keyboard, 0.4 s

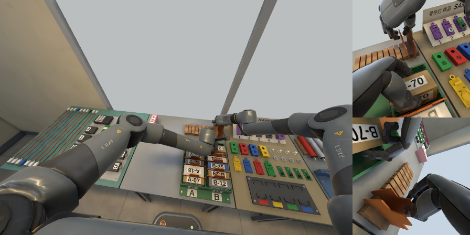R 295 632 529, 8 87 49, -99 1 14, 12, tips 17 33 124, 25 61 125, 6 61 124, -13 40 67. L 246 666 360, 36 88 -31, -12 -29 -95, 49, tips 17 -14 124, 26 -79 125, 6 -79 125, -14 -42 56. Base. Camera 742, 0 73 69, 100 0 0

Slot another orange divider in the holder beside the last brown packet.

R> d3 f2 s1 x12 thumb 0 6 0 index 0 -6 0 middle 0 -5 0 L> r1 z5 thumb -1 11 1 index 0 -7 0 middle 0 -7 1
